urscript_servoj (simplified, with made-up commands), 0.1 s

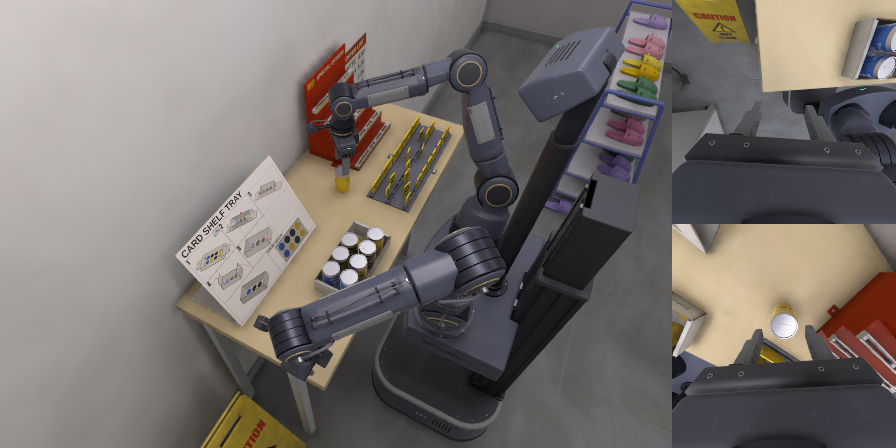R joints -18 32 10 80 -24 78 -10, 486 -75 937, 1 0 -100, 70 -72 0, 60. L joints 13 -3 -35 92 -6 87 -51, 250 475 959, -1 -26 -97, -6 -96 26, 60. Torso joints 382. Base. Camera 35 755 1851, 31 -53 -79, -88 -48 -2
right: servoj([-0.3152, 0.5562, 0.1794, 1.4020, -0.4128, 1.3695, -0.1795])
right: rq_move(116)
left: servoj([0.2271, -0.0555, -0.6060, 1.6054, -0.1019, 1.5243, -0.8957])
left: rq_move(115)
set_torso([0.382])
set_base([0.000, 0.000, 0.0000])

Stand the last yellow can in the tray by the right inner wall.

right: servoj([-0.3050, 0.5742, 0.1719, 1.4478, -0.4209, 1.3053, -0.1696])
